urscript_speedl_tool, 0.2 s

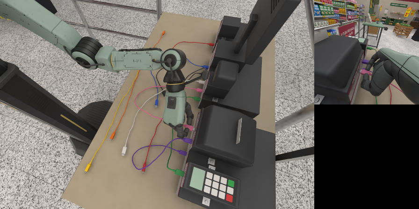R 94 554 183, 41 88 -22, -44 -2 -90, 4, tips 23 40 128, 25 70 131, 8 54 75, -14 52 67. Base. Camera 679, -4 89 46, 100 5 0

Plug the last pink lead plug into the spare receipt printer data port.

speedl(in_tool([0.008, -0.001, 0.000, 0.00, 0.00, 0.00]), a=5)
rq_move(255)
set_thumb([0.003, 0.016, -0.015])
set_index([0.003, -0.019, -0.015])
set_middle([0.000, 0.000, 0.000])
set_ring([0.000, 0.000, 0.000])
set_base([0.000, 0.000, 0.00])
